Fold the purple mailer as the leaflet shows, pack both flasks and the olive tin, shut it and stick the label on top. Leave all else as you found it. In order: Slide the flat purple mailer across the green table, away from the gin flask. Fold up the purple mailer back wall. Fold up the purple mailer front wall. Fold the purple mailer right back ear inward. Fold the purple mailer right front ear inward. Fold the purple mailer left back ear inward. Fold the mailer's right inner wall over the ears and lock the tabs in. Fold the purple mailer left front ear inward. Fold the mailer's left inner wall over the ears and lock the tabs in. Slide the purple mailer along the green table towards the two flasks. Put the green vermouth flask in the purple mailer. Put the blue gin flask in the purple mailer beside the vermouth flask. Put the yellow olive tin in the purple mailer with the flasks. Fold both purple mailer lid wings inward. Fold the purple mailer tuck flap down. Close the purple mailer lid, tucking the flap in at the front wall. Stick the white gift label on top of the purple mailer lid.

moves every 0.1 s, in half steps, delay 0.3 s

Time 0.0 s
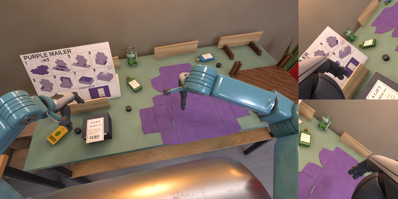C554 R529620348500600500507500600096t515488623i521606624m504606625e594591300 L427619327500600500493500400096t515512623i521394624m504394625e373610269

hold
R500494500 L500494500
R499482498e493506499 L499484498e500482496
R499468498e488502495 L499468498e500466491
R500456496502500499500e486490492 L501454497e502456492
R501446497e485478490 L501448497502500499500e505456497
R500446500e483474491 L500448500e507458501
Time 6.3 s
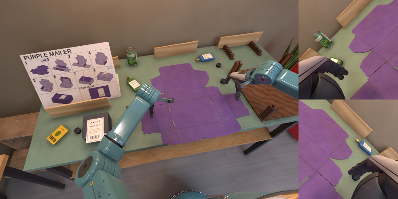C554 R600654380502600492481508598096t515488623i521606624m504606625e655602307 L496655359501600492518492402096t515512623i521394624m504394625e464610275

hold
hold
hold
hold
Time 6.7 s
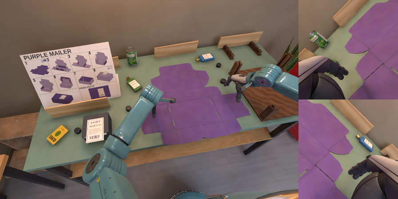C554 R602657380502600493481508598096t515488623i521606624m504606625e655603306 L497657361501600492518492402096t515512623i521394624m504394625e466611276

R503526498 L503526498
R506552494 L505552497
R505556493 L506556494e508512493
R503544494 L503544494
R503534489 L501534490
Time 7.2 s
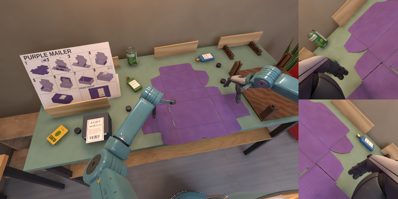C554 R603662380502600492481508598096t515488623i521606624m504606625e654605305 L498663360501600492518492402096t515512623i521394624m504394625e467613275

R502524483 L502526483
R498514469 L500512468
R494506453 L493506451
R490506441e525502479 L486506443497500499500
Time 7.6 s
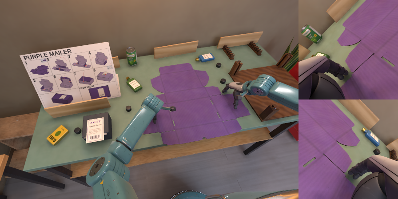C554 R603670378502600493481507598096t515488623i521606624m504607625e654607303 L498670358501600493518493402096t515512623i521394624m504393625e468615273

R486506439m500497501 L485504440m500503501
R484504438496500500500 L484504438
R483504436m500496501 L483504436m500504501
R484504438 L481506437
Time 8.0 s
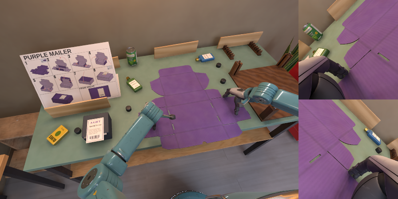C554 R601670367502600494481506598096t515488623i521606624m504609625e659608298 L497670347501600494518494402096t515512623i521394624m504391625e461617264

R485506437m501495501 L482506439m500504501
R486506443i500499500 L485504444i500501500m499504501
R487506452 L487504452m499505501
R492504470 L492504470
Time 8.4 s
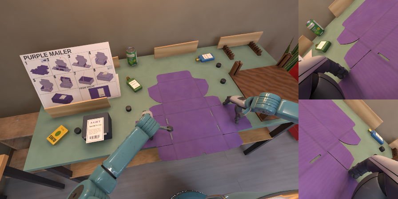C554 R598670355501600494482506598096t515488623i521606624m504608625e663610293 L493670335501600494518494402096t515512623i521394624m505392625e454617254

hold
hold
Rm500496501
Ri501500500 Lm500504501
